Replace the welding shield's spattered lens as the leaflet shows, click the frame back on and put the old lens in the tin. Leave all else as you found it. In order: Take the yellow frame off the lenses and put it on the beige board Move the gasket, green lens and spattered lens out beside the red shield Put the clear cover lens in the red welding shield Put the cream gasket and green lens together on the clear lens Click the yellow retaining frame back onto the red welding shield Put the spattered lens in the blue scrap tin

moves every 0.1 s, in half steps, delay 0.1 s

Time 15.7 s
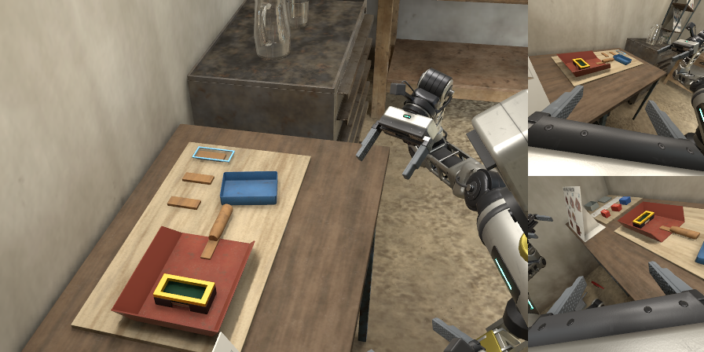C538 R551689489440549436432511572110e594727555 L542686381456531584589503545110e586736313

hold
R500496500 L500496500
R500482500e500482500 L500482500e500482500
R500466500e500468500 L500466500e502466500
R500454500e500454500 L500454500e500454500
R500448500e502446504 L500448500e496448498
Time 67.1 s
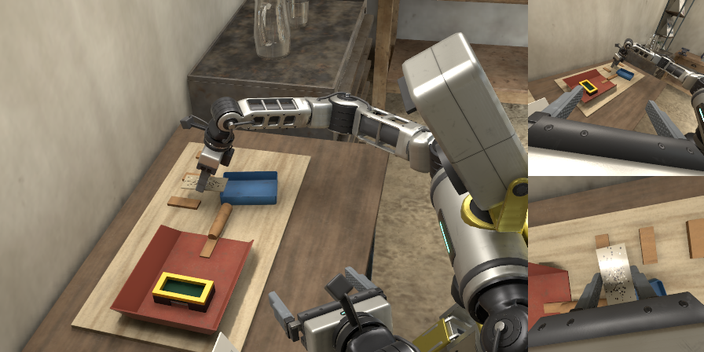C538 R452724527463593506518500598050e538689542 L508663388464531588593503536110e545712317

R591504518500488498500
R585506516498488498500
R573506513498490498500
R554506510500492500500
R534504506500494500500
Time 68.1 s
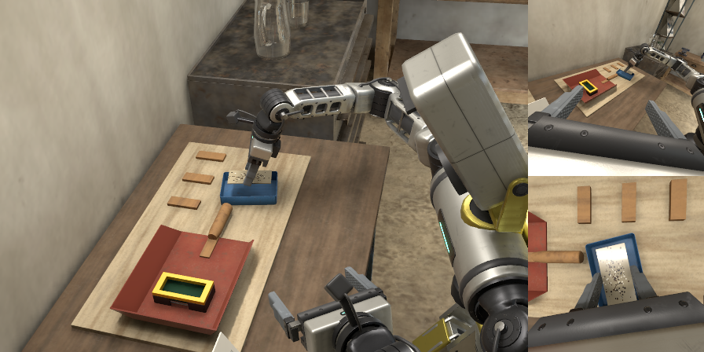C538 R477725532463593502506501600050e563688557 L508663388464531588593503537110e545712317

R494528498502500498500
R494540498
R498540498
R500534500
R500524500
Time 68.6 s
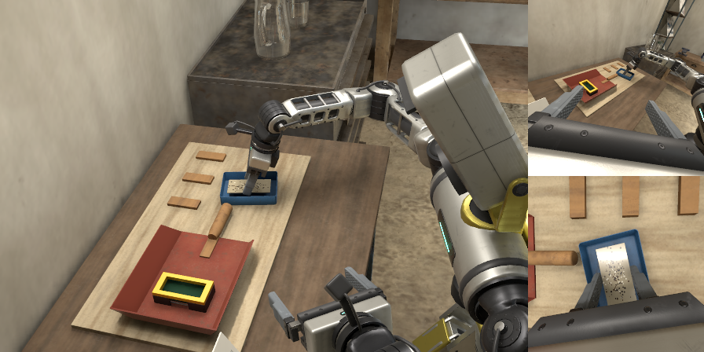C538 R476733531464593502506500600050e563690556 L508663388464531588593503537110e545712317

R500514500
R502506500
hold
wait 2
R500500500500498500514
R500500500500498500506
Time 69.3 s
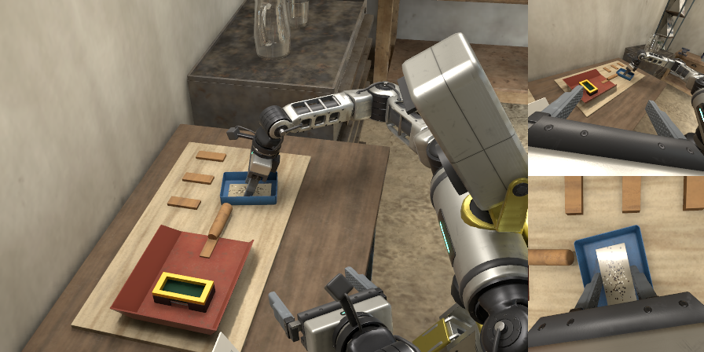C538 R476736531464593502506500600050e563691556 L508663388464531588593503537110e545712317

R500500502500500500500
hold
hold
hold
R500486498
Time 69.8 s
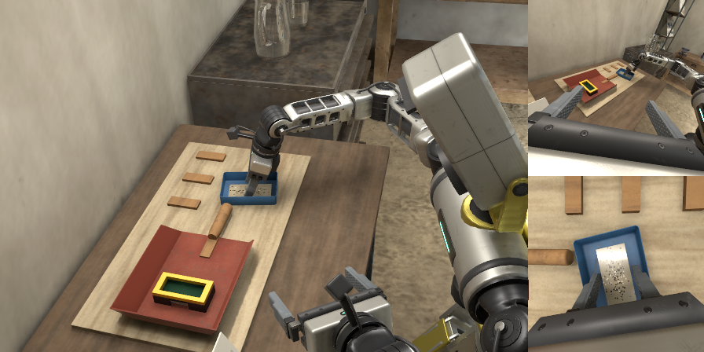C538 R476736532464593502505500600056e564691556 L508663388464531588593503537110e545712317

R500456498
R504426500
R512408501
R528406501
R550414504
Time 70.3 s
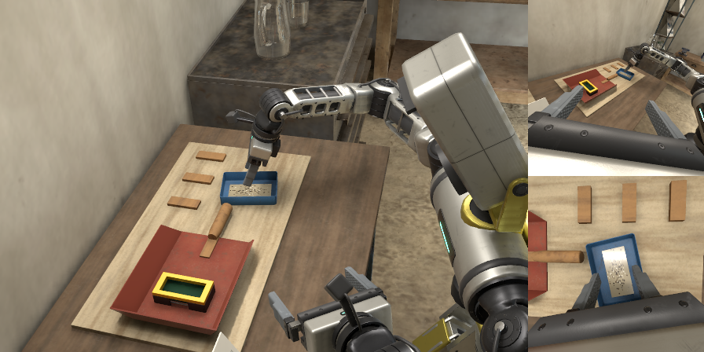C538 R478722532464593502505500600056e563688556 L508663388464531588593503537110e545712317

R558432505
R554450504
R538468502
hold
R502498500
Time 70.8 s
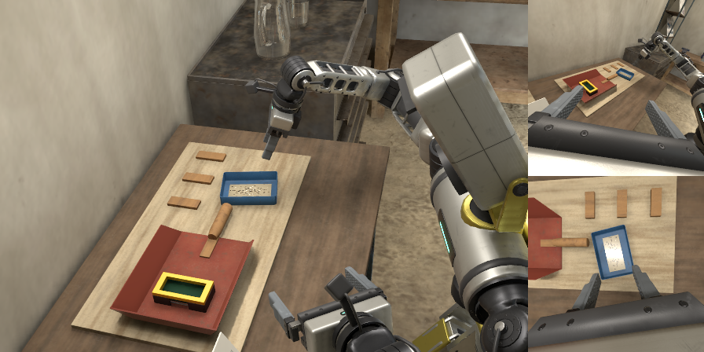C538 R491705532464593502505500600056e570684559 L508663388464531588593503537110e545712317

hold
hold
hold
hold
hold
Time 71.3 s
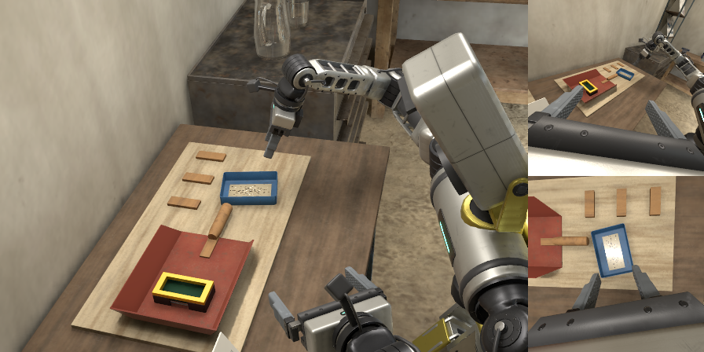C538 R491705532464593502505500600056e571684559 L508663388464531588593503537110e545712317

hold
hold
hold
hold
hold
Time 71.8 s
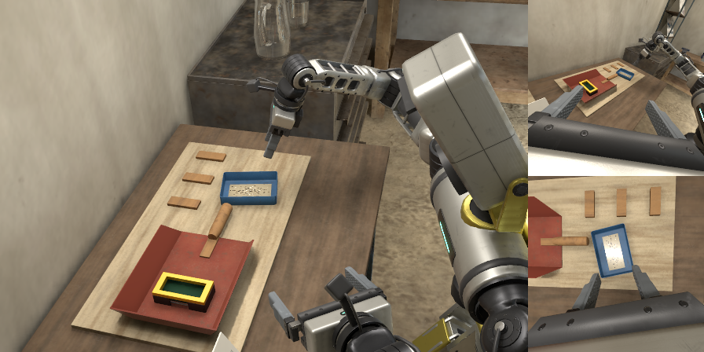C538 R491705532464593502505500600056e570684559 L508663388464531588593503537110e545712317

done
